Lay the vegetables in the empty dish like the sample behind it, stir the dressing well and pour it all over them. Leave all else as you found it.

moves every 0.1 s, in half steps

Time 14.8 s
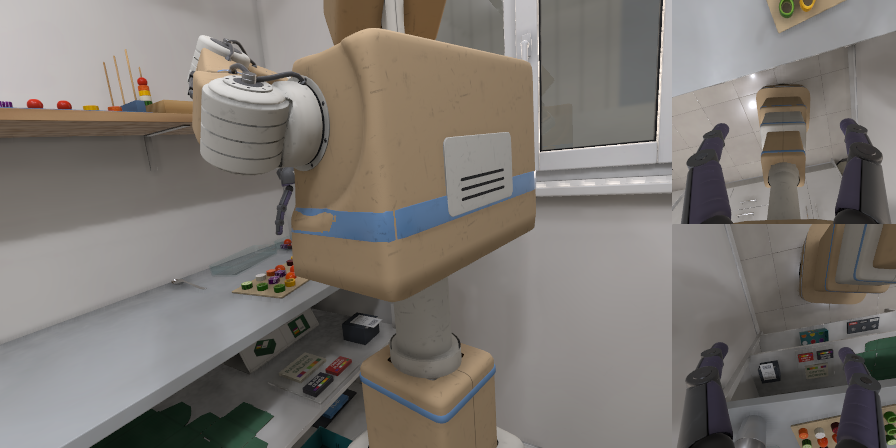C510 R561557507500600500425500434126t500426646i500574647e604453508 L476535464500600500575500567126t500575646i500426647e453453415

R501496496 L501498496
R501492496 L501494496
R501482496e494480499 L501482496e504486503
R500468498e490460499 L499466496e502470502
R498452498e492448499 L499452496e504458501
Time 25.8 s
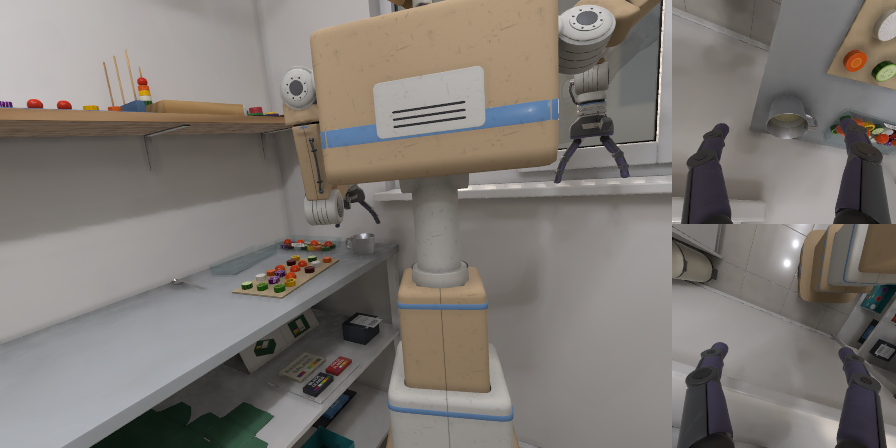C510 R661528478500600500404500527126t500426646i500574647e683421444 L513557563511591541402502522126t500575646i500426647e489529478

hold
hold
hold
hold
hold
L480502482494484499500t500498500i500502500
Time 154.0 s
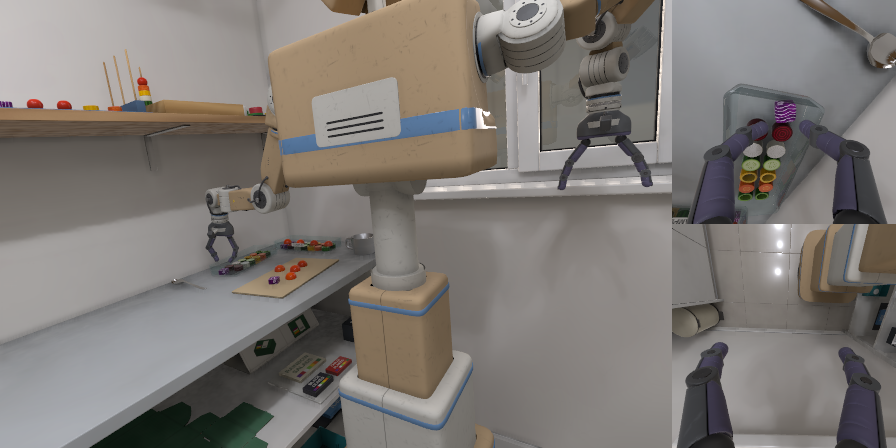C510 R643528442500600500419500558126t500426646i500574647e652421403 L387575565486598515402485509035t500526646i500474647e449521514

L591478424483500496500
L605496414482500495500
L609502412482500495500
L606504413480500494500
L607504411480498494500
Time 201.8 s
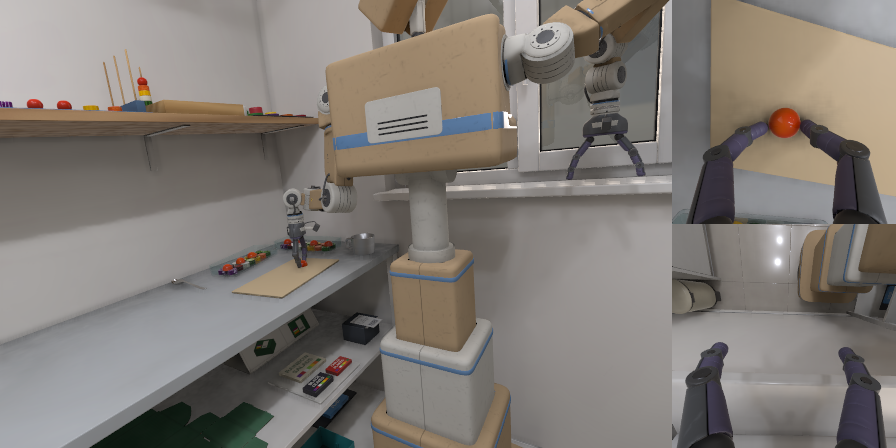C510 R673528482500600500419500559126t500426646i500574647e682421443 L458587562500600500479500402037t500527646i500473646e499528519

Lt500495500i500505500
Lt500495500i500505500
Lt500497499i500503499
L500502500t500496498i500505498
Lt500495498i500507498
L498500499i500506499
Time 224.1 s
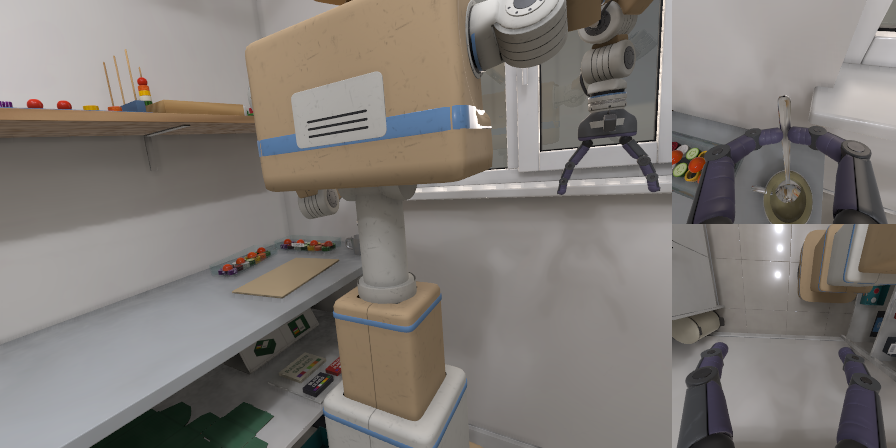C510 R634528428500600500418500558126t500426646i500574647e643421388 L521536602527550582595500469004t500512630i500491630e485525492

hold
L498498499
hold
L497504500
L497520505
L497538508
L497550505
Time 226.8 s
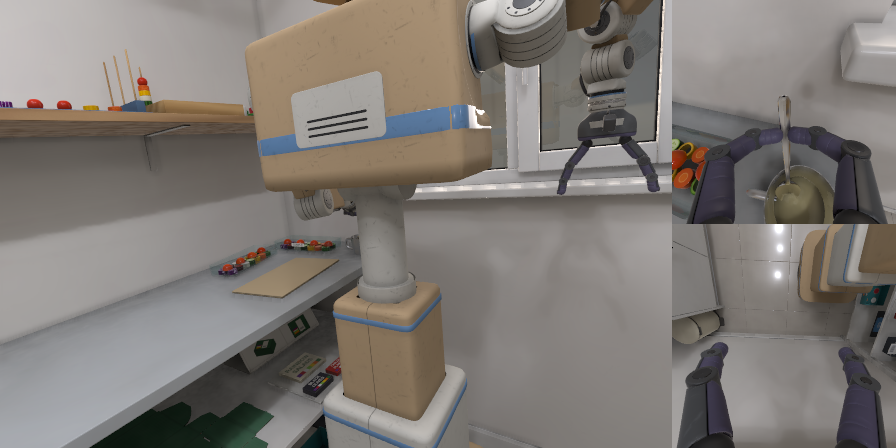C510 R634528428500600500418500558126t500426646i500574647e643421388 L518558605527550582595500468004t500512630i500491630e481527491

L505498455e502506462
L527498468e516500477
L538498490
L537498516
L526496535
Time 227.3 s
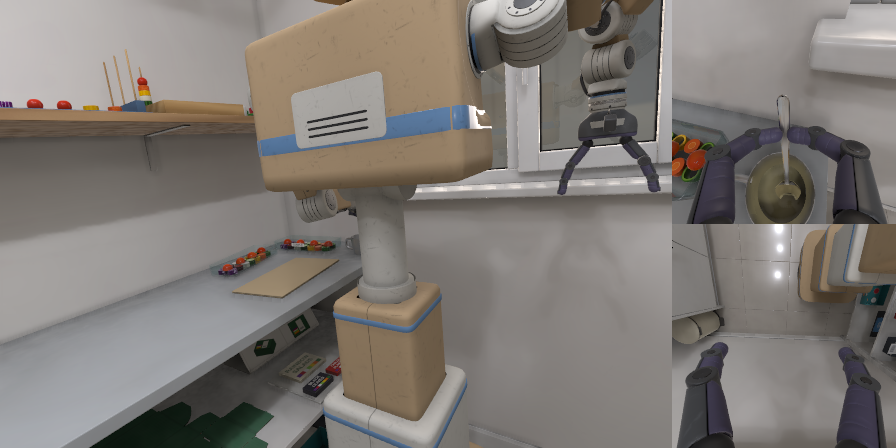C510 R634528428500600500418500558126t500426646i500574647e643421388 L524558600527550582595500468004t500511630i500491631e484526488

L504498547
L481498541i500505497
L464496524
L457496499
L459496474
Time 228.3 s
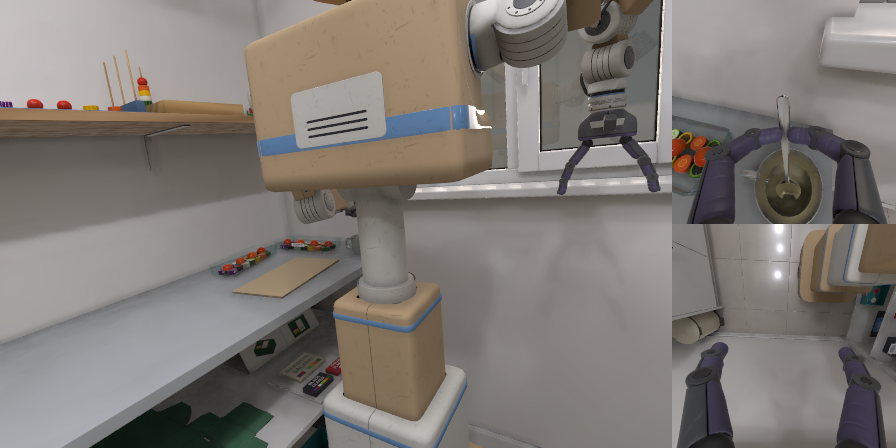C510 R634528428500600500418500558126t500426646i500574647e643421388 L521558598527550582595500468004t500511630i500491631e483527486

L533498530
L512498542
L489496544
L468496532
L455498508
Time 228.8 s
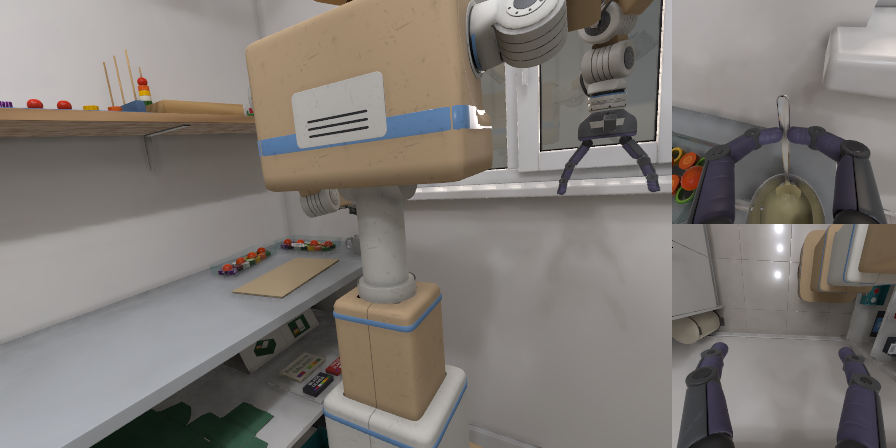C510 R634528428500600500418500558126t500426646i500574647e643421388 L523558607527550582595500469004t500511630i500491631e485525494

L458496483
L470496462e478512465
L490498454e487510459
L512498458e504504466
L522498469e513500478
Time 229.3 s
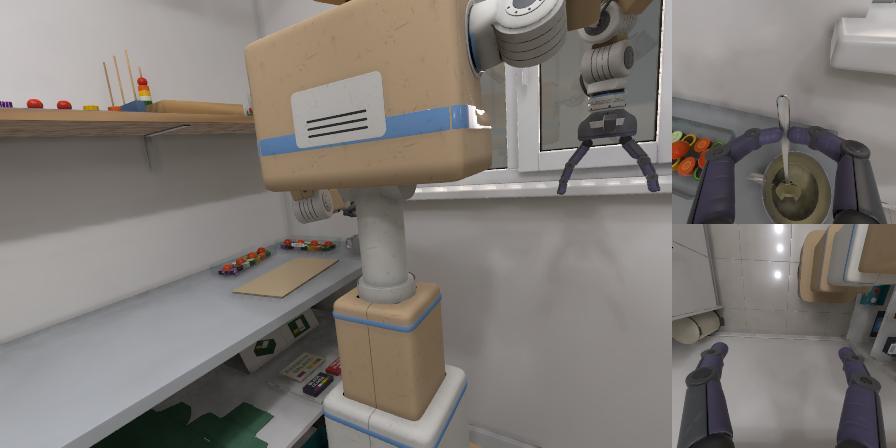C510 R634528428500600500418500558126t500426646i500574647e643421388 L518558599527550582595500468004t500511630i500491631e481527486

L515498486i500506496e508498491
hold
hold
hold
hold
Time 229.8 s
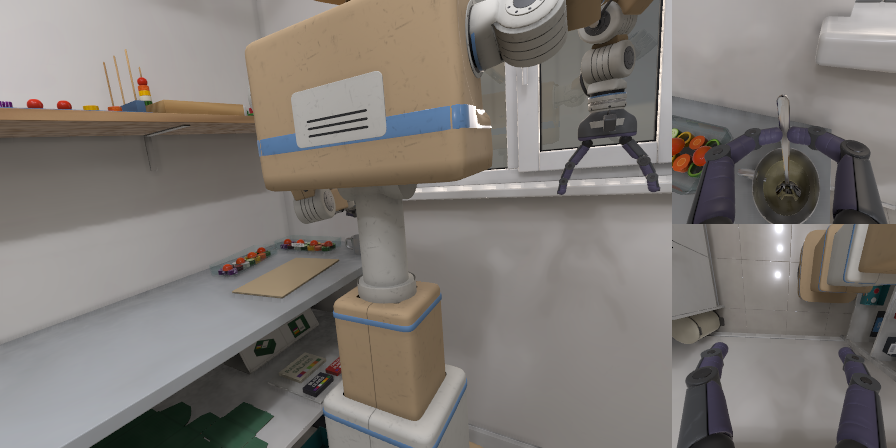C510 R634528428500600500418500558126t500426646i500574647e643421388 L521558598527550582595500468004t500511630i500491631e482527485

hold
L496498499
hold
hold
hold
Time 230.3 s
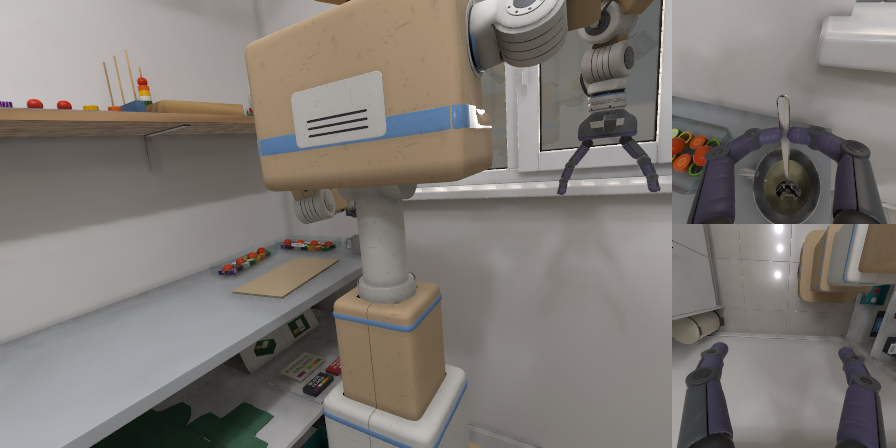C510 R634528428500600500418500558126t500426646i500574647e643421388 L520558598527550582595500468004t500511630i500491631e482527485

L516498509
L531498522
L528496537
L508496545
L483496542
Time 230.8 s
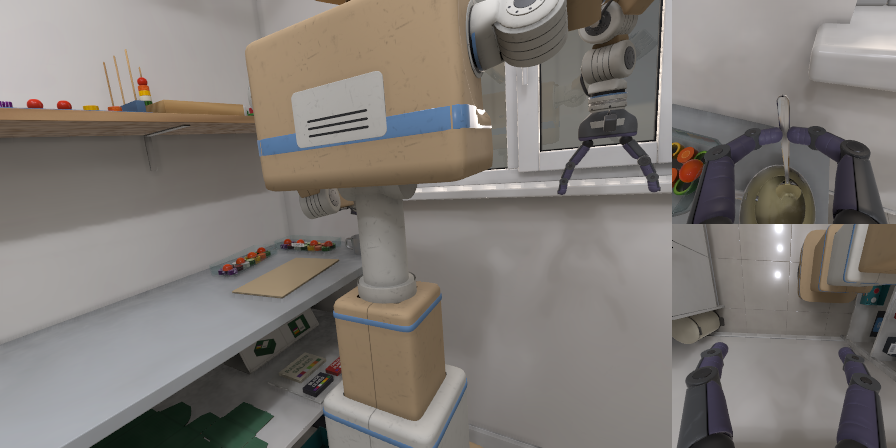C510 R634528428500600500418500558126t500426646i500574647e643421388 L525558604527550582595500469004t500511630i500491631e486525492

L465498526
L457498499
L458496476
L475496458
L494498452
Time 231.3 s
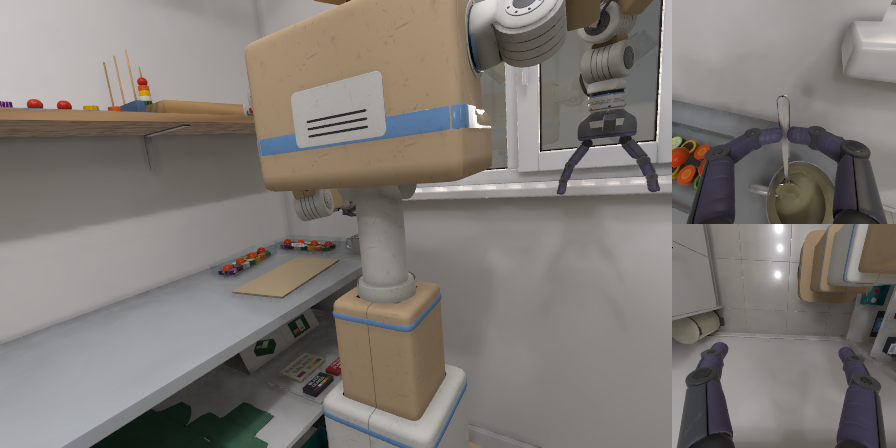C510 R634528428500600500418500558126t500426646i500574647e643421388 L517558603527550582595500468004t500511630i500491631e481527490

L517498461
L534498480
L539498507
L534498528
L512498542
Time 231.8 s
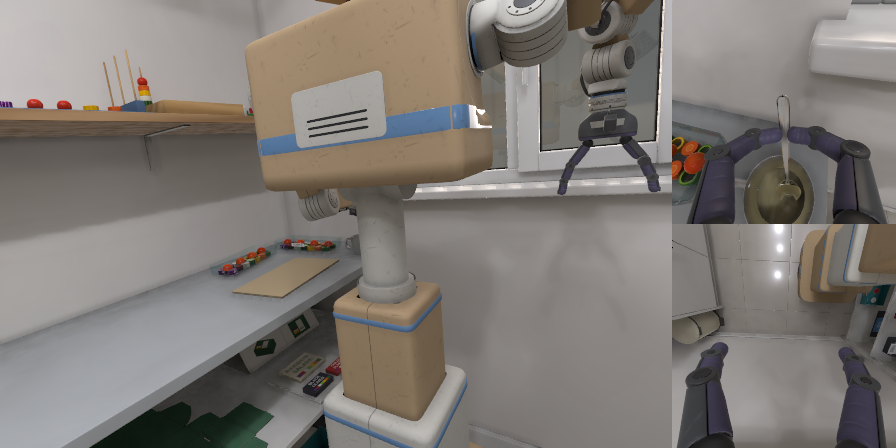C510 R634528428500600500418500558126t500426646i500574647e643421388 L525558601527550582595500468004t500511630i500491631e486526489

L492496546
L471496531
L457498509
L455498484t500498499
L465496463
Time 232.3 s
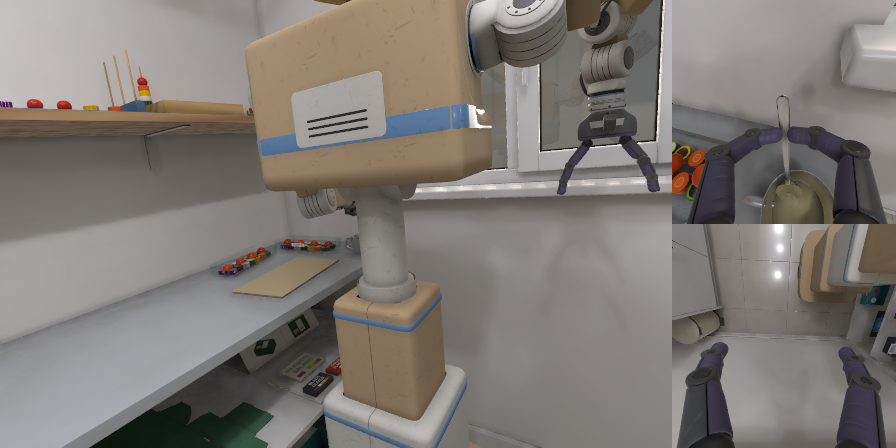C510 R634528428500600500418500558126t500426646i500574647e643421388 L519558606527550582595500469004t500511630i500491631e483526493

L489498453e487512459
L511498456
L531498473
L541498497
L536498522
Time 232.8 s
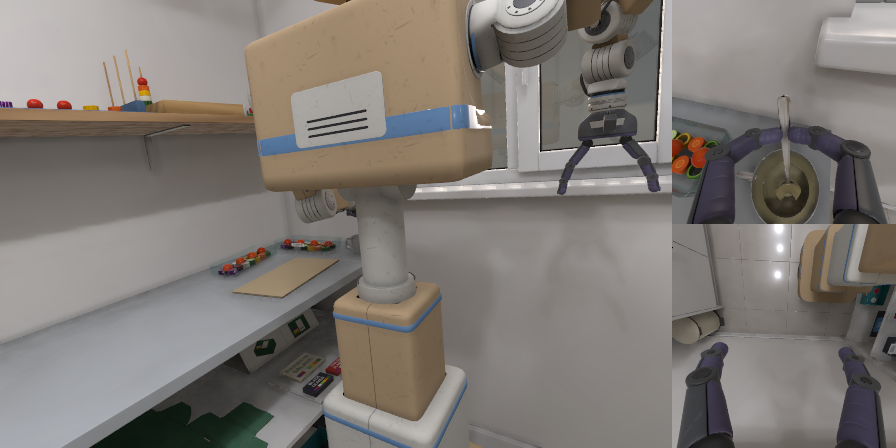C510 R634528428500600500418500558126t500426646i500574647e643421388 L522558599527550582595500468004t500512630i500491631e484527486

L521498539
L498496545
L475496539
L459498517
L456496494
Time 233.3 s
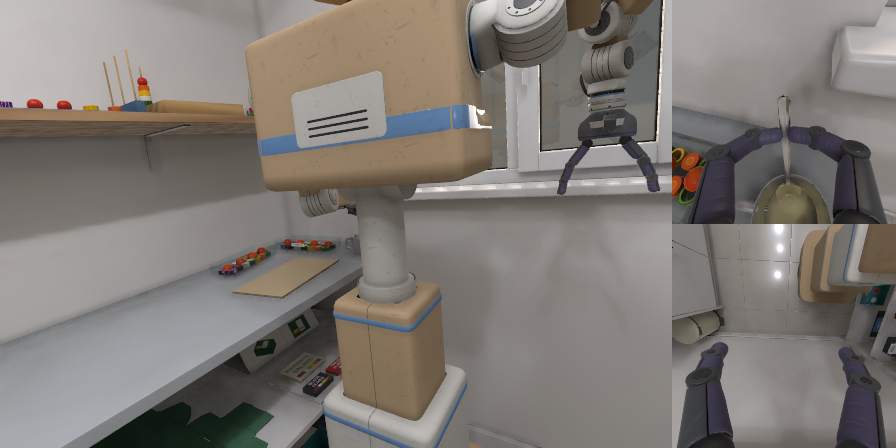C510 R634528428500600500418500558126t500426646i500574647e643421388 L521558608527550582595500469004t500512630i500491631e484525495

L464496468
L479498454
L503498453
L524498466
L537498489
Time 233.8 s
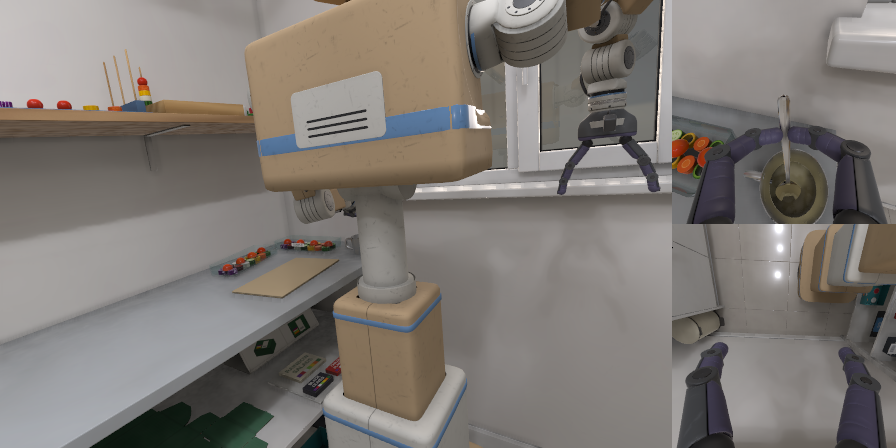C510 R634528428500600500418500558126t500426646i500574647e643421388 L519558599527550582595500468004t500512630i500491631e483527485

L540498513
L526498535
L510498546
L483496542
L464496524
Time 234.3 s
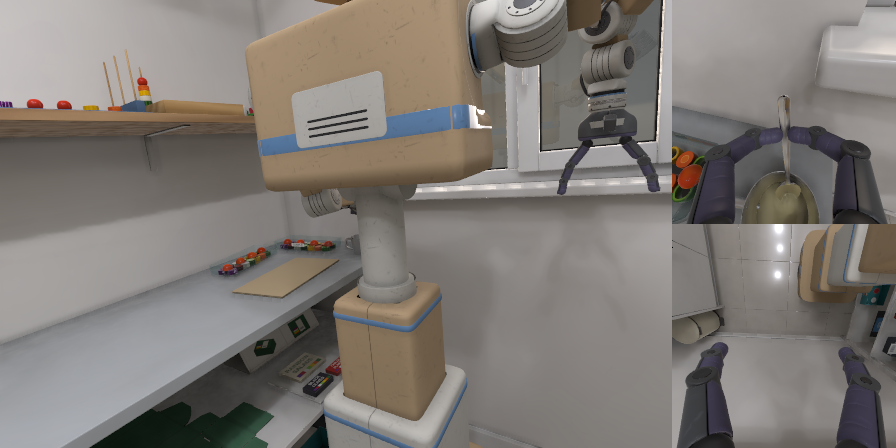C510 R634528428500600500418500558126t500426646i500574647e643421388 L524558607527550582595500469004t500512630i500491631e486524494

L454496500
L458498476e472512478
L474498460e479514464
L496496453
L519498462
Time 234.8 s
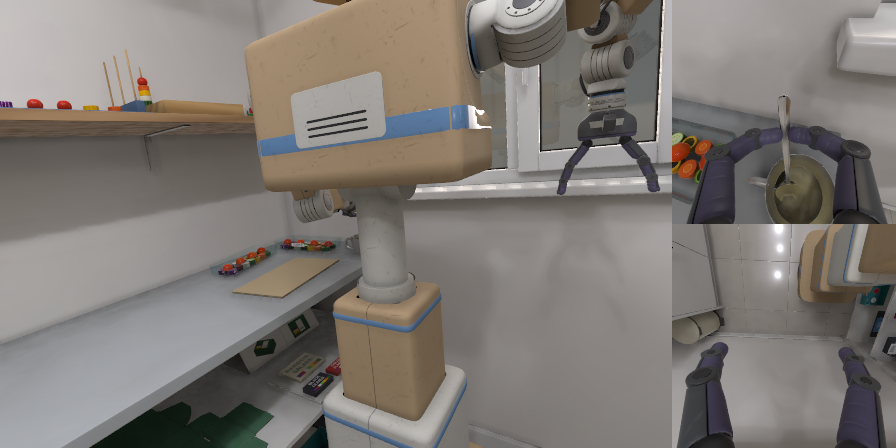C510 R634528428500600500418500558126t500426646i500574647e643421388 L517558601527550582595500468004t500512630i500491631e481527487

L535498478
L539498507
L533498526
L518498523
hold
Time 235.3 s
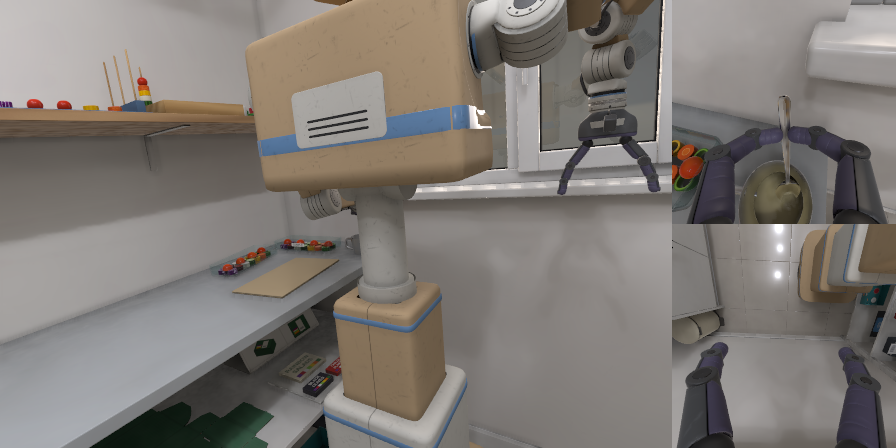C510 R634528428500600500418500558126t500426646i500574647e643421388 L526558602527550582595500468004t500512630i500491631e486525490

hold
hold
hold
hold
hold
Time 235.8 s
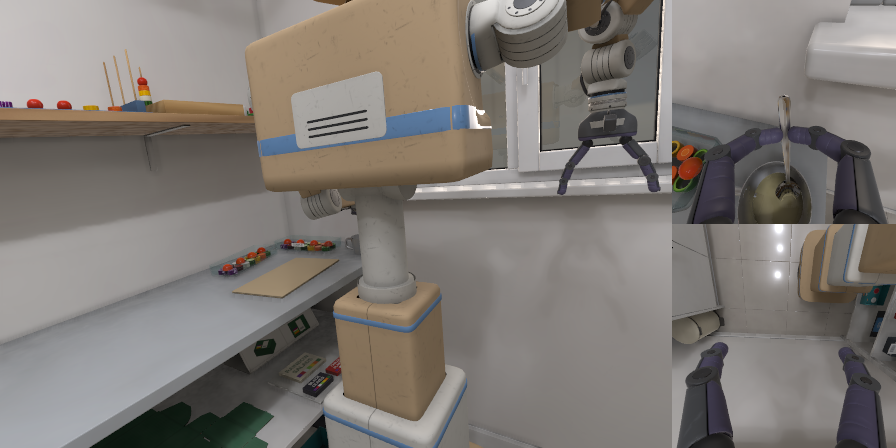C510 R634528428500600500418500558126t500426646i500574647e643421388 L526558602527550582595500468004t500512630i500491631e487525490

L491498520
L484498537
L470496533
L456498514
L455498484
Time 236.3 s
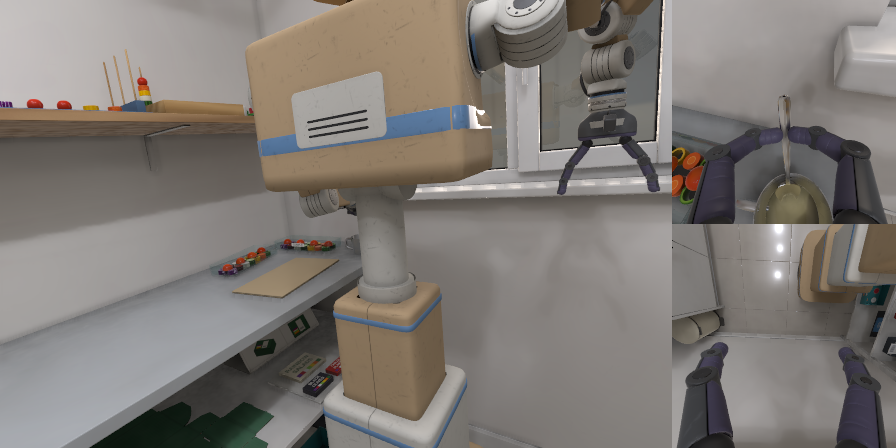C510 R634528428500600500418500558126t500426646i500574647e643421388 L521558608527550582595500469004t500512630i500491631e484525494

L466496462
L490496452
L511496456
L530500475
L539500496
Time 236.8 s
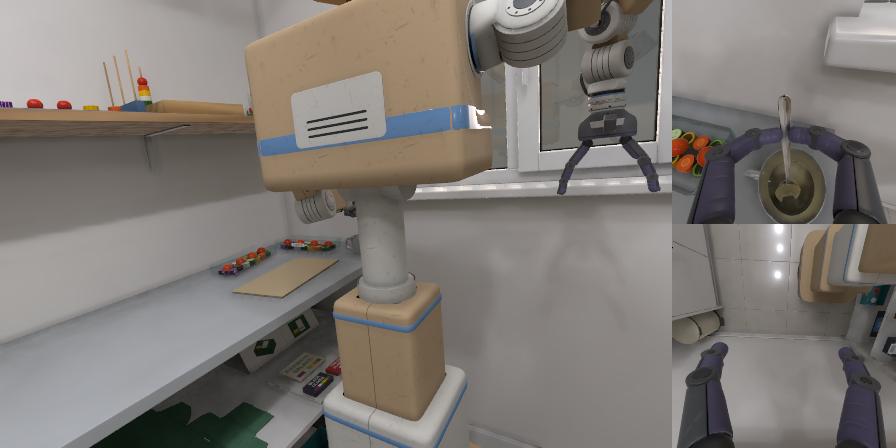C510 R634528428500600500418500558126t500426646i500574647e643421388 L520558598527550582595500468004t500512630i500491631e483527485

L537498523
L523496540
L498496545
L477496537
L459498517
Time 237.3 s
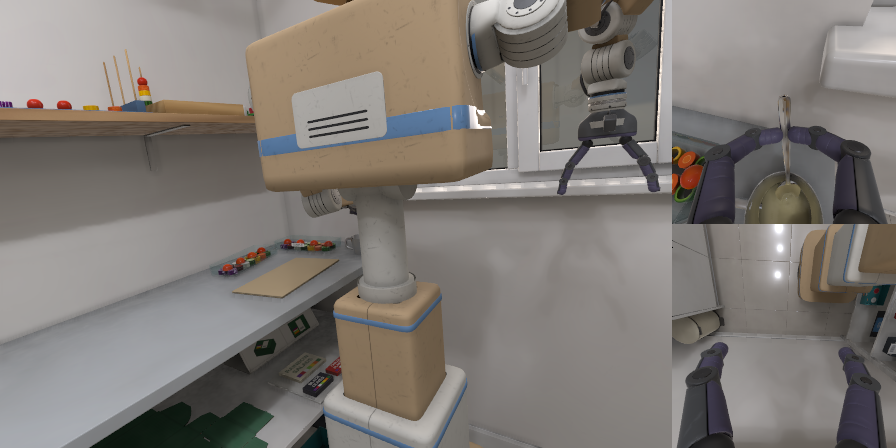C510 R634528428500600500418500558126t500426646i500574647e643421388 L524558607527550582595500469004t500512631i500491631e486524494

L454498492
L463498469e475512470
L480496455e481512460
L505498455
L525498464t500496497i500505497
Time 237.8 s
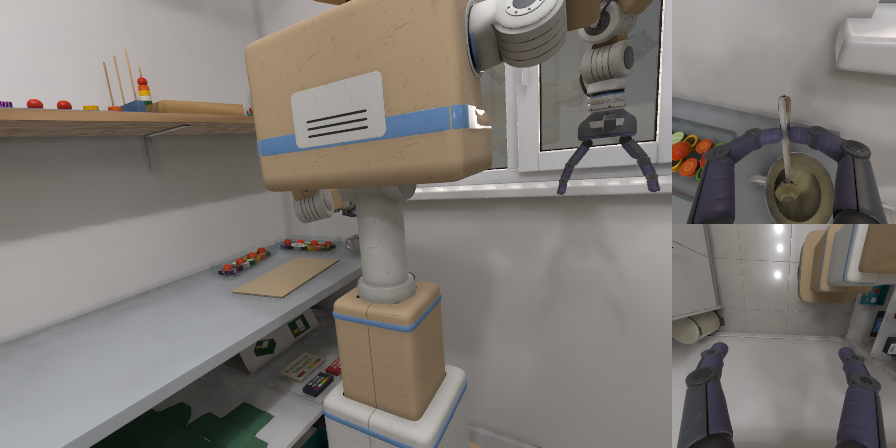C510 R634528428500600500418500558126t500426646i500574647e643421388 L517558600527550582595500468004t500512631i500491631e482527487

L537498489
L540498513
L526498535
L507496546
L483496542
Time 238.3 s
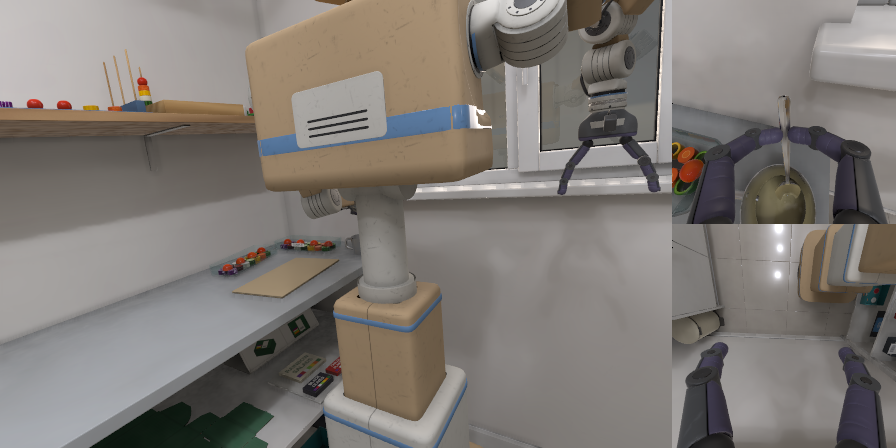C510 R634528428500600500418500558126t500426646i500574647e643421388 L525558605527550582595500469004t500512630i500491631e487525492

L466498525
L456496501
L457496477
L473498459
L495498451
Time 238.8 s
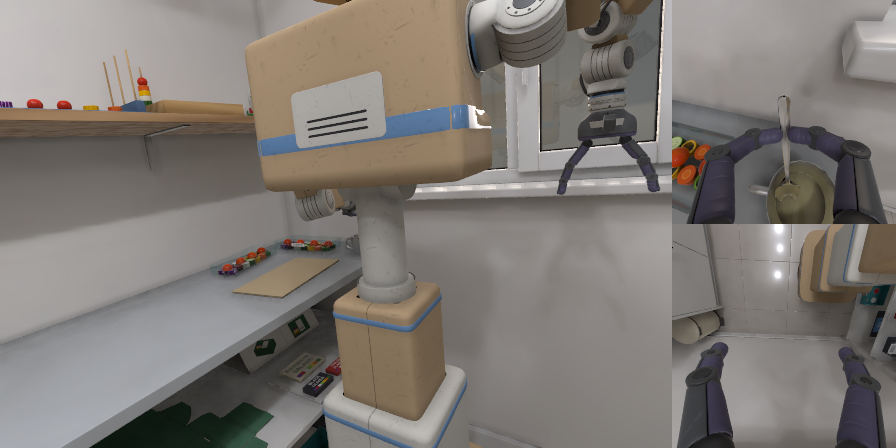C510 R634528428500600500418500558126t500426646i500574647e643421388 L517558603527550582595500468004t500512630i500491631e482527490

L520498460
L536498479
L539498507
L531498529
L514498544
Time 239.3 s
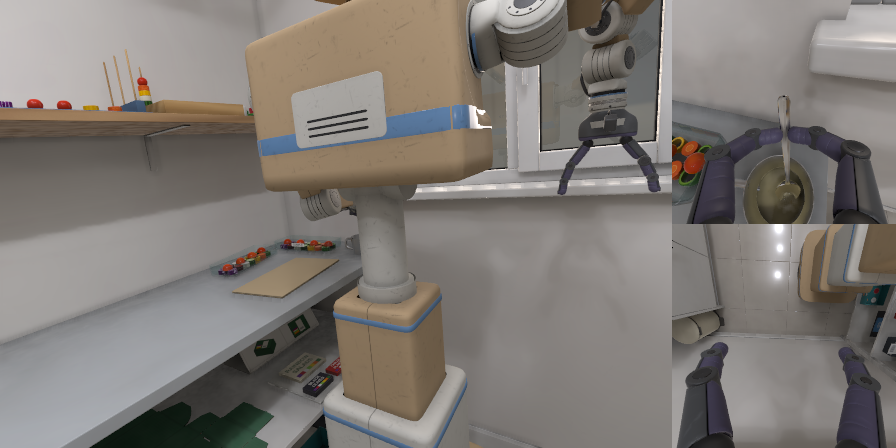C510 R634528428500600500418500558126t500426646i500574647e643421388 L525558601527550582595500468004t500512630i500491631e487525488

L492496546
L469496530
L457496509
L455498484
L466496464
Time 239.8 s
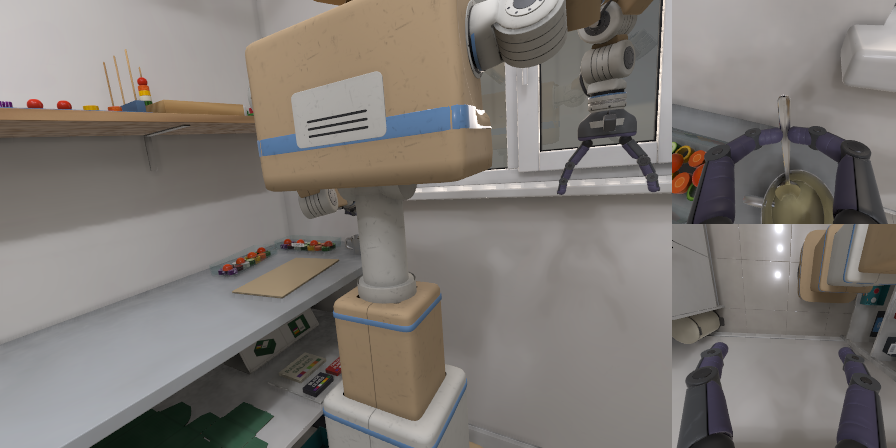C510 R634528428500600500418500558126t500426646i500574647e643421388 L519558607527550582595500468004t500512630i500491631e484525493

L489498453e488512458
L509498455e501506464
L529500472e515498481
L539498496e525492505
L531496522e521490529
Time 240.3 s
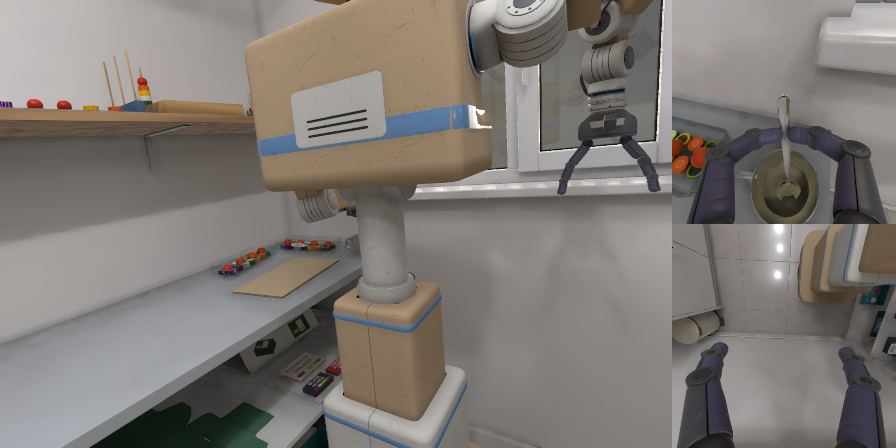C510 R634528428500600500418500558126t500426646i500574647e643421388 L522558599527550582595500468004t500512630i500491631e485526486

L509498536
L487498525
L475496504
L479496495
hold
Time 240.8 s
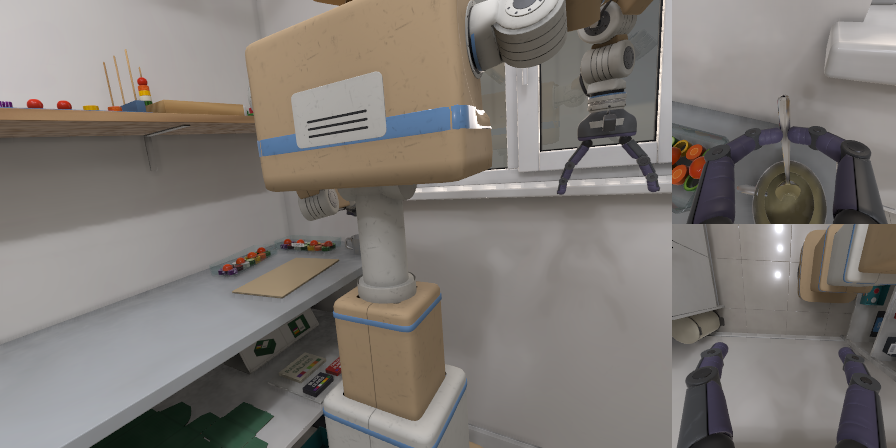C510 R634528428500600500418500558126t500426646i500574647e643421388 L521558603527550582595500468004t500512630i500491631e485526490

hold
hold
hold
hold
L497472498
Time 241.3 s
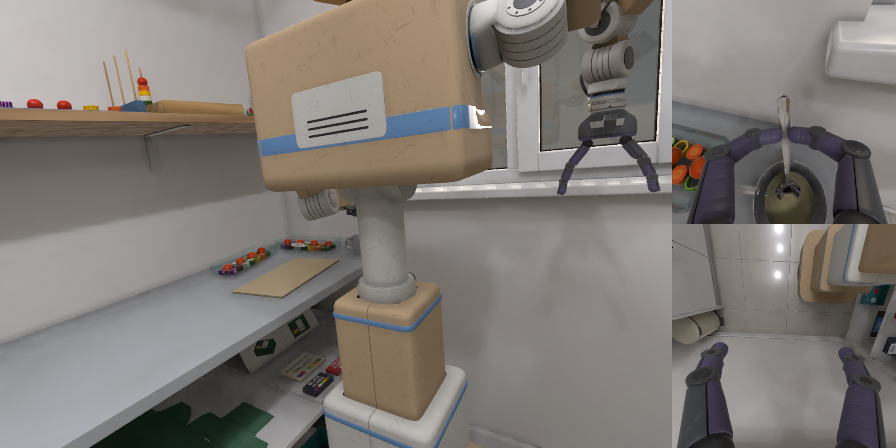C510 R634528428500600500418500558126t500426646i500574647e643421388 L521558603527550582595500468004t500512630i500491631e484526490

L497442498
L498414499
L490408500499500504500
L451434500498504520500
L408468499495510538500
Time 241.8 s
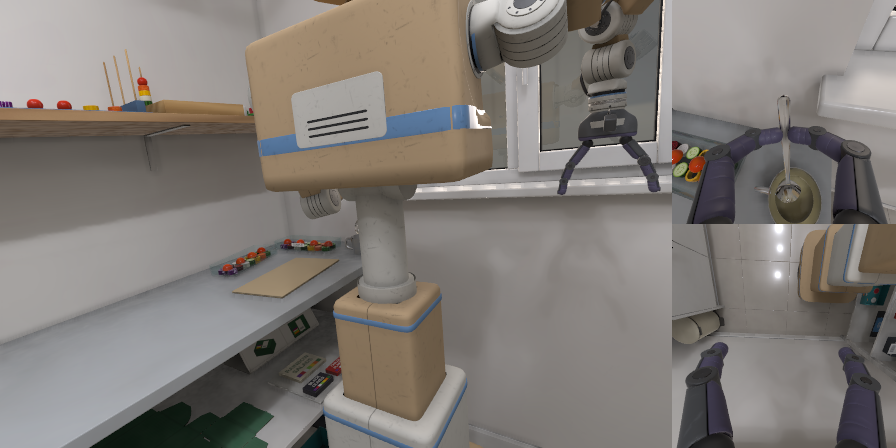C510 R634528428500600500418500558126t500426646i500574647e643421388 L518540603525552582594505467004t500512630i500491631e485525491

L376504499493512551500
L366526497491514555500
L365534491489518554500e413504510
L364536486487520554500e420502503
L366532480485520550500
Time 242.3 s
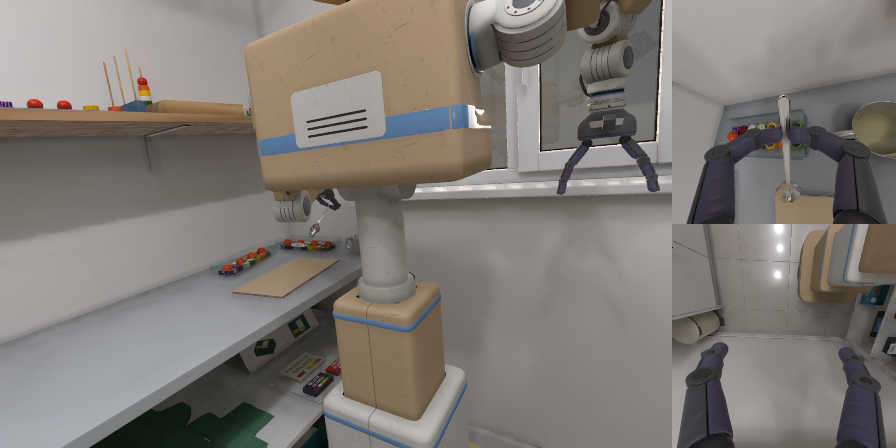C510 R634528428500600500418500558126t500426646i500574647e643421388 L484546601508566575576544453004t500512630i500491631e464527494

L367534473481522548500
L366534468480524547500
L367534464478526543500
L368532459477526540500
L374532454475528536500
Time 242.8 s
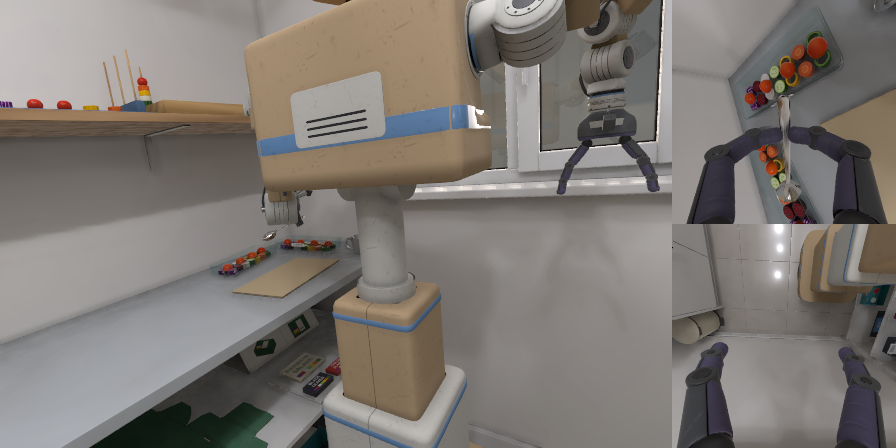C510 R634528428500600500418500558126t500426646i500574647e643421388 L450556593494579561542558430004t500512630i500491631e458528492

L373532448473528535500
L376532443473530532500
L377532439472530529500
L380532434470532525500
L379532428470534523500
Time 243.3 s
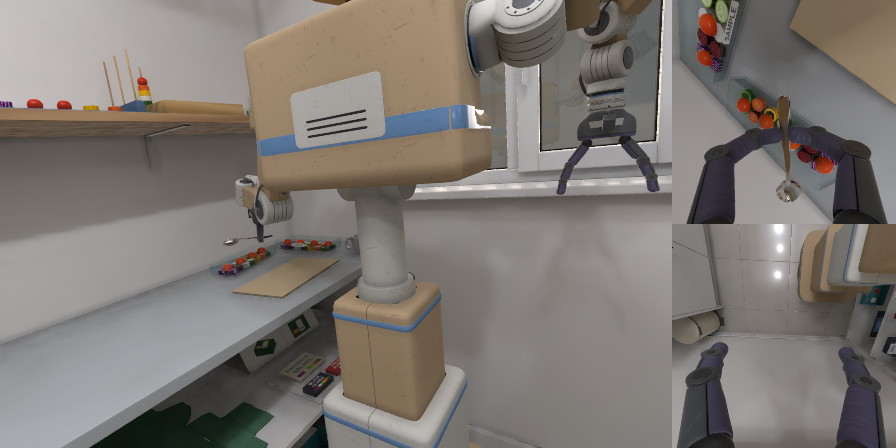C510 R634528428500600500418500558126t500426646i500574647e643421388 L418566578486589544505545411004t500512630i500491631e452526495

L384534424469534520500e430482500
L390532421470534518500
L393532416470536515500
L395532410469538510500
L400532409470538508500
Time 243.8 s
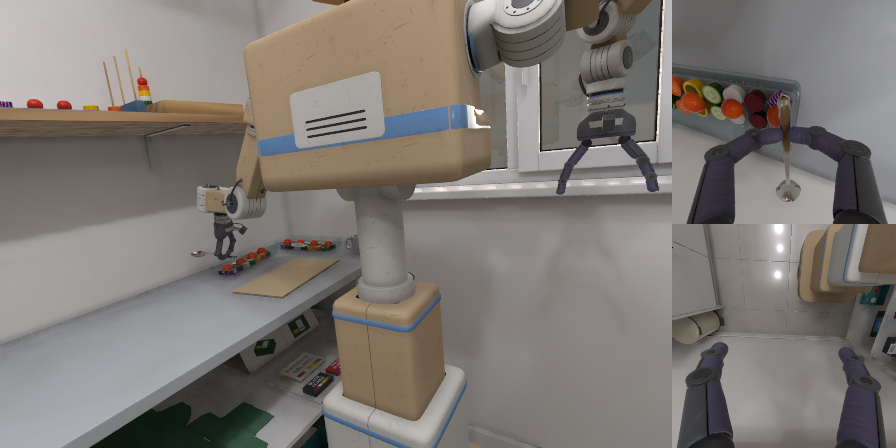C510 R633528428500600500418500558126t500426646i500574647e643421388 L389575556484596524470519407004t500512630i500491631e432520492

L407534406471538507500
L418538411473534503500
L441548434480524501500
L466554464490514500500
L487548484496506502500
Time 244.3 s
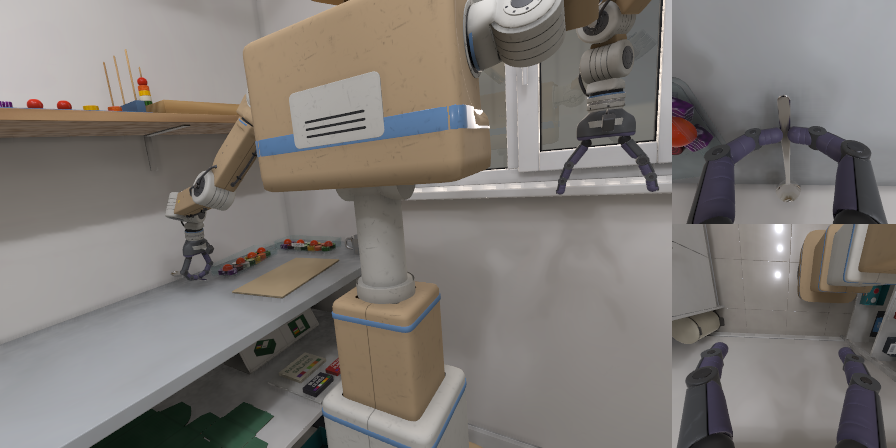C510 R633527428500600500418500558126t500426646i500574647e643421389 L371587538487599509446501416004t500512630i500491631e416510487

L496532495
L501520498
L501512498
L502506497
hold
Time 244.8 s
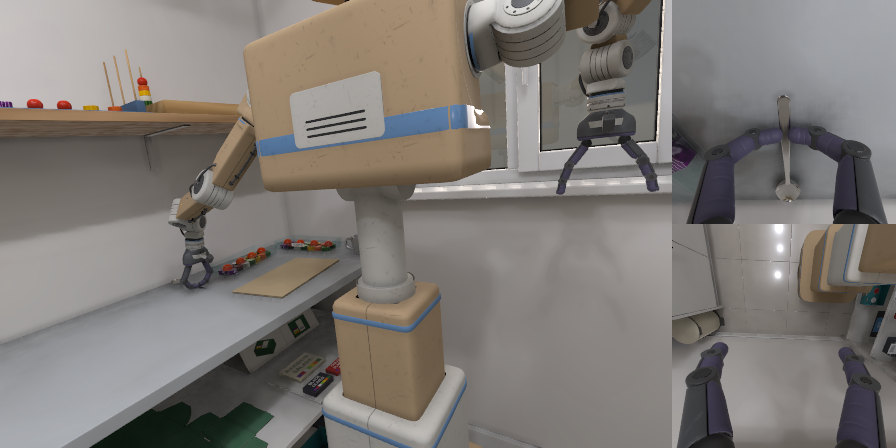C510 R633528428500600500418500558126t500426646i500574647e643421389 L370593537486599509446500416004t500512630i500491630e416509488

hold
L501502498t500497499i500504499
Lt500499500i500501500
Lt500501500i500499500
Lt500503500i500497500
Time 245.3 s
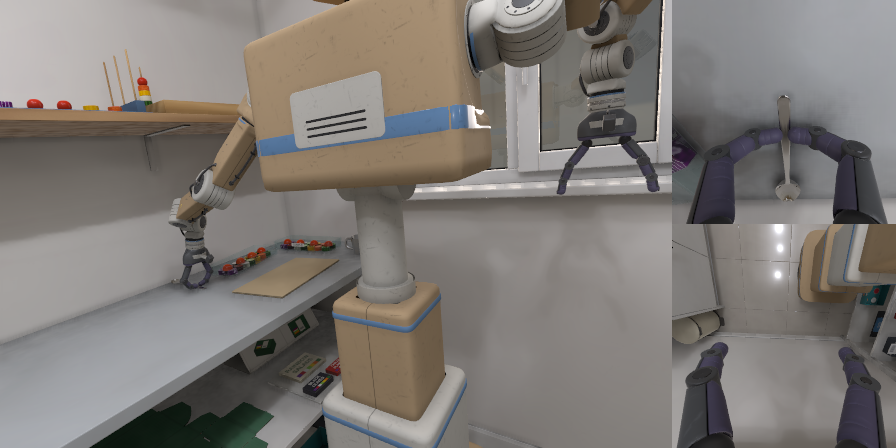C510 R634528428500600500418500558126t500426646i500574647e643421389 L370593537485599509446500416005t500512630i500491630e416509488

Lt500506500i500494500
Lt500510501i500488500
Li500491500
Lt500506501
Lt500504501
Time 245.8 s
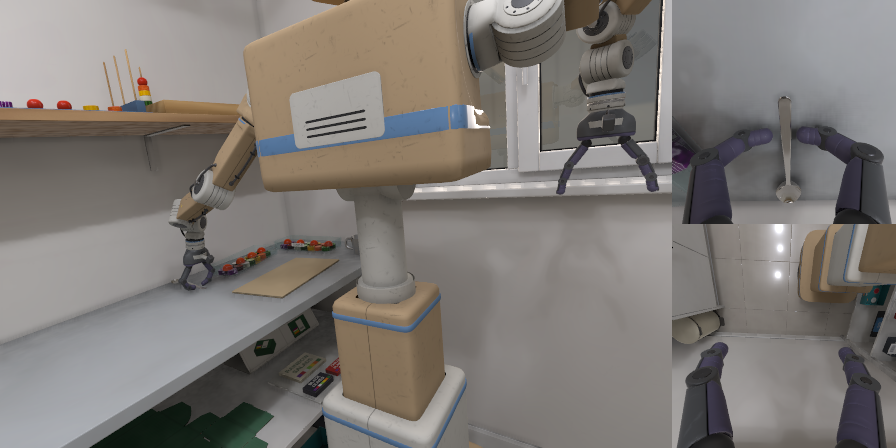C510 R633528428500600500418500558126t500426646i500574647e643421389 L371593538486599509446500416025t500522630i500480630e416510488

Li500500501
hold
hold
L500496497t500500501
L500482497
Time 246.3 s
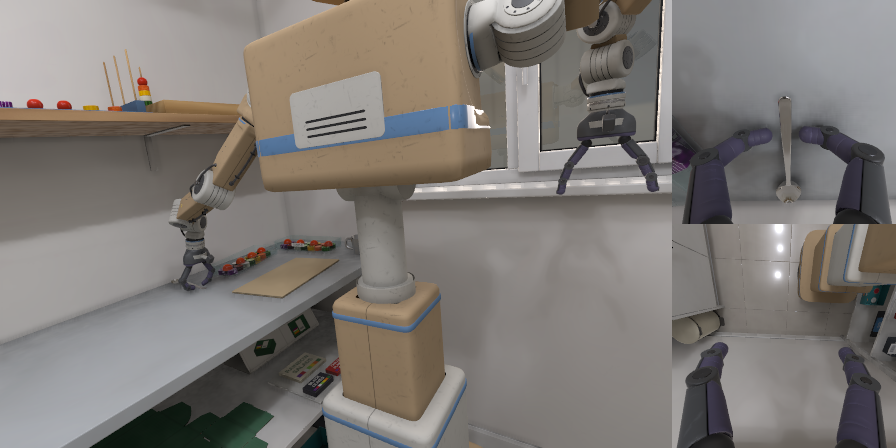C510 R633528428500600500418500558126t500426646i500574647e643421389 L371593538486599509446500416027t500524630i500480631e416510488

L500464497t500499500
L501442498t500497500
L501424498
L500416500e500498514
L498418499e501494527
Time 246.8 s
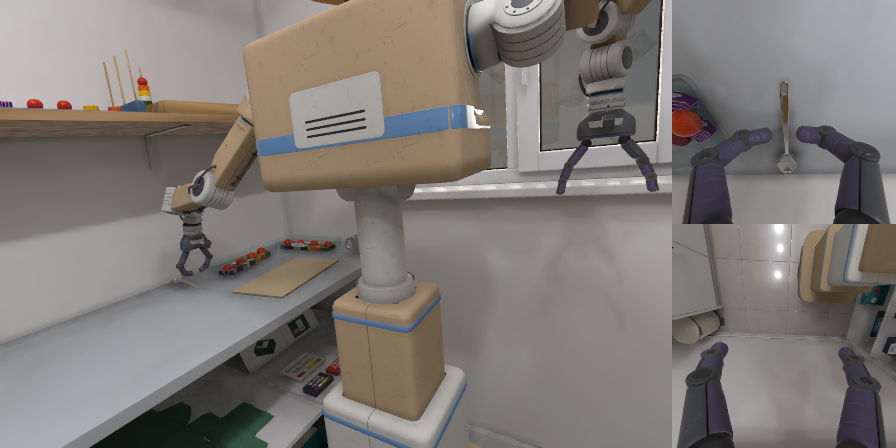C510 R633528428500600500418500558126t500426646i500574647e643421389 L371579537485598509446500416024t500521631i500480631e416510487

L498432499e506498536
L498450499e526510547
L500472500e527512538
hold
hold
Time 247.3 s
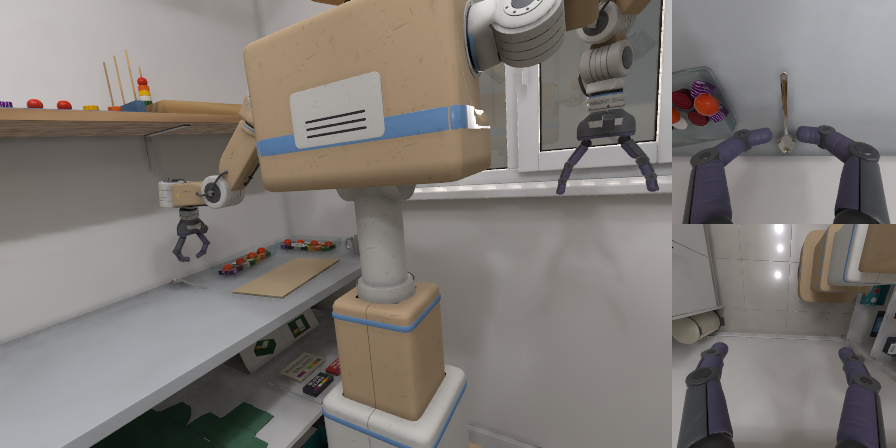C510 R633528428500600500418500558126t500426646i500574647e643421389 L371568538486599509446500416024t500521631i500480631e420511495

hold
hold
hold
L502496497
L503496495
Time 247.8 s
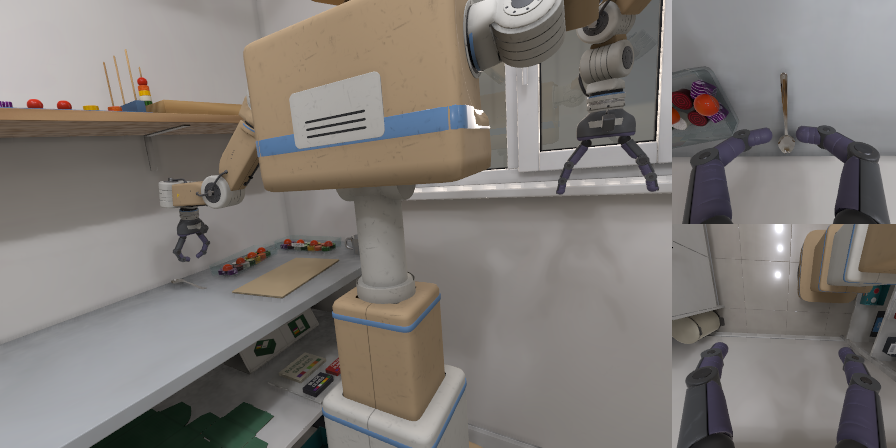C510 R633528428500600500418500558126t500426646i500574647e643421389 L371568538486599509446500416024t500521631i500480631e420511495

hold
hold
hold
Lt500502502i500498502
Lt500513511i500487511
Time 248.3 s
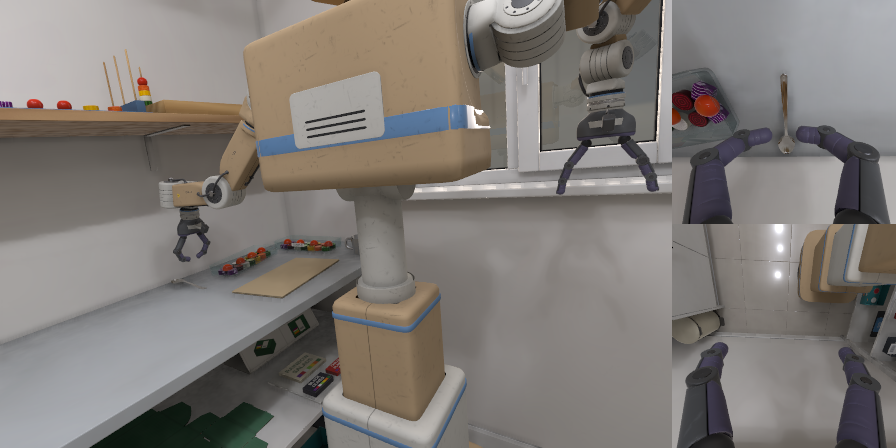C510 R633528428500600500418500558126t500426646i500574647e643421389 L371568537486599509446500416025t500521631i500479632e420511495

Lt500530516i500467516
Lt500541513i500459513
Lt500536504i500465505
Lt500524499i500476499
hold
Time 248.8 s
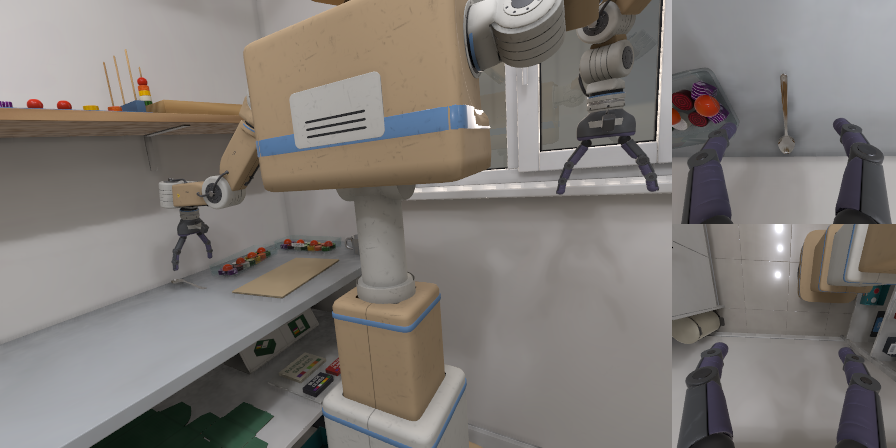C510 R633528428500600500418500558126t500426646i500574647e643421389 L371568537486599509446500416122t500570647i500432648e420511495

hold
hold
L521498515504492501500t500495500i500504500e530518513
L545500534510480502500e566538521
L574502554519468504500i500504500e598554517
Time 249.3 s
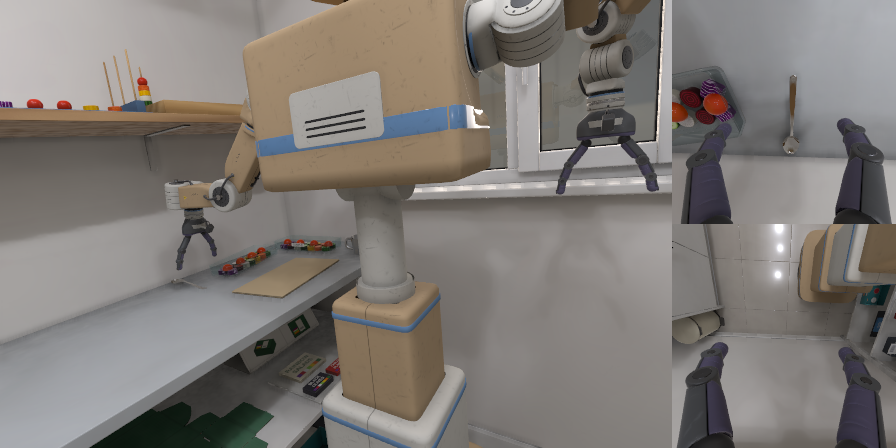C510 R633527428500600500418500558126t500426646i500574647e643421389 L375569541484598511451502413124t500570647i500430647e427515497

L596500569524460504500t500498500i500503501e602554498
L609500574529456501500t500489503i500518504
L618502572533456498500t500497501i500506501
L618502565535456495500t500489502i500518502
L618502558536458491500t500502499i500497499
